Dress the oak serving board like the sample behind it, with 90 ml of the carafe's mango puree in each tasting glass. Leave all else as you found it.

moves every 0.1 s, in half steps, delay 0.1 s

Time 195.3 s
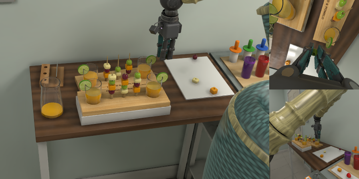C537 R540703585501600500465501594014e652604575

R402478487e411494494
R402482487e411496492
R402486487e410500490
R400488487e410504488
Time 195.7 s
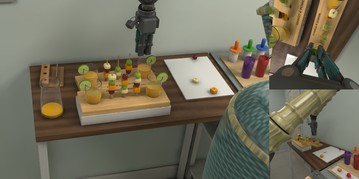C537 R518698582501600499465501594014e631602573

R402494487e410510488
R406496487e414512488
R418498489e426512486
R435498491e440512489
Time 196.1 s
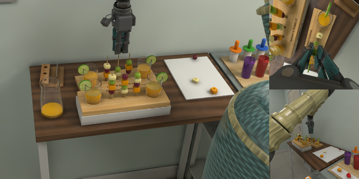C537 R496696579501600499465501594014e611604570

R457498493e463508492
R477500497e481504496
R492500499e494502499
hold
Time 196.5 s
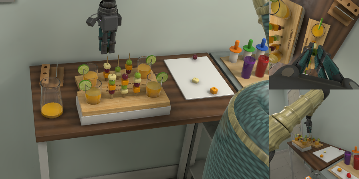C537 R485696577500600500465501594014e601606568

hold
hold
hold
hold
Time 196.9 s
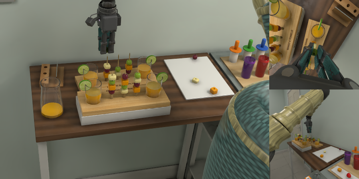C537 R485696577500600500465500594014e601606568

hold
R502500500
hold
hold
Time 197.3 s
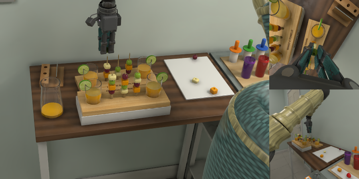C537 R485696577500600500465500594014e601606568

hold
R504504500
R510508501
R508512501
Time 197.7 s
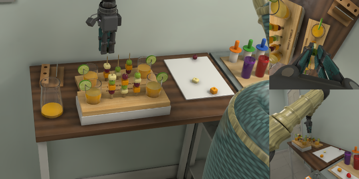C537 R486696577500600500465500594014e602606569

R502512500
R498516498
R498518498
R500528500
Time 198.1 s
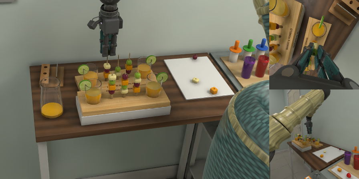C537 R487699577500600500465500594014e602606569

R502538500
R500548500e493520511
R500550500e491522513
R500542500e493516509
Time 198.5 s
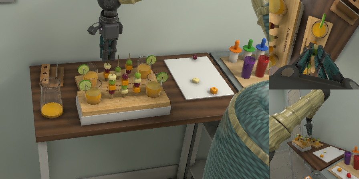C537 R487705577500600500465500594014e601609570

R500530500e494510505
R500520500e496508502
Re496506502
hold
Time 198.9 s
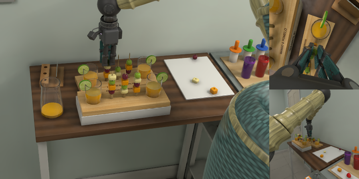C537 R487709577499600500465500594014e600610571

hold
R500508500
R500500500500500498517
R500498500
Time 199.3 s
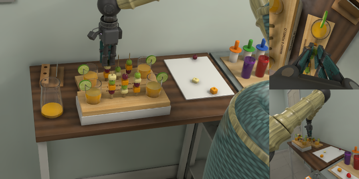C537 R487709577500600500465500594014e600610571

hold
hold
hold
R500500500
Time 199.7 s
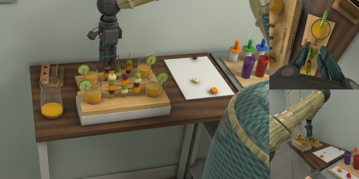C537 R487709577500600500465500594032e600610571

hold
hold
R500492500
R500482500
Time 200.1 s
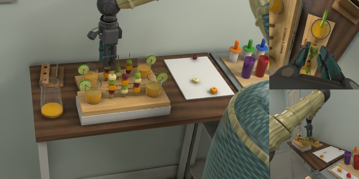C537 R487709577500600500465500594032e600610571

R506466499
R514452500500496500500e526484499
R532448502500492500500e545482503
R553454506500490500500e561480505
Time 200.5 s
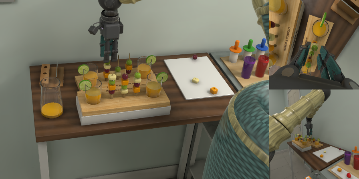C537 R488702577500600500464500593032e603607570

R573468508500486500500e578484511
R588482510500482500500e590490516
R596496511500480500500e597496519
R600504513500478500500e599502519
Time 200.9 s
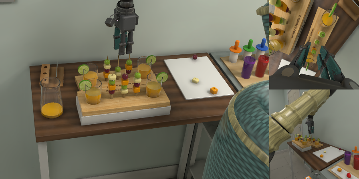C537 R504695579500600500454500589032e619604572

R602512512498478498500e599510517
R602518512498478498500e596516515
R600526511500478498500e594520515
R598530511500480498500e594526513
